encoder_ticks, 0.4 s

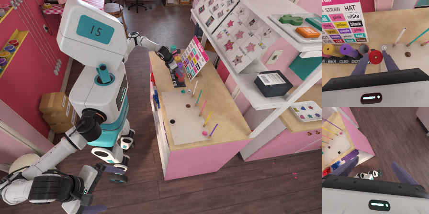R joints 95 127 -49 120 -56 104 -150, 211 -466 1191, 42 19 -89, -33 -88 -34, 128. L joints 73 83 -66 126 -119 82 65, 475 414 1044, 53 22 -82, 38 -93 0, 55. Torso joints 402. Base. Camera 378 -573 1878, -2 61 -80, 100 9 4
3132,3492,1487,3414,1414,3230,338,128,2879,2988,1301,3480,695,2985,2790,55,402,0,0,2048

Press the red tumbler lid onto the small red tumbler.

3132,3491,1488,3415,1414,3230,338,128,2876,2997,1302,3466,699,2973,2772,45,402,0,0,2048
